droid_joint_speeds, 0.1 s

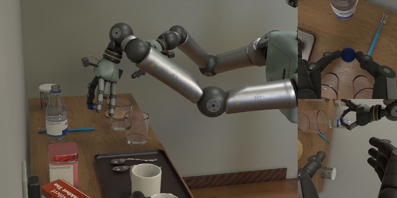R joints 46 47 -22 116 -49 -7 74, 638 -106 200, 63 76 -16, 4 17 98, 86, tips 0 -54 145, 23 50 146, 0 50 146, -23 50 146. L joints 74 -7 -7 55 -26 -109 146, 786 136 135, 38 18 -91, 40 -92 -1, 26, tips 0 25 145, 23 -89 139, 0 -19 146, -23 -89 139. Torso joints 509. Camera 771 1621 700, -10 -93 -35, -99 10 3

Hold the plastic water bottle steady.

[0.56, -0.41, -0.71, -0.26, 0.27, -0.75, -1.97, 0.35, 0.000, -0.048, -0.012, 0.000, 0.050, -0.001, 0.000, 0.050, -0.001, 0.000, 0.050, -0.001, 0.22, 0.12, -0.38, 0.16, 0.09, 0.07, 0.11, 0.91, 0.000, 0.000, 0.000, 0.000, 0.016, 0.010, 0.000, 0.013, -0.008, 0.000, 0.016, 0.010, 0.000]
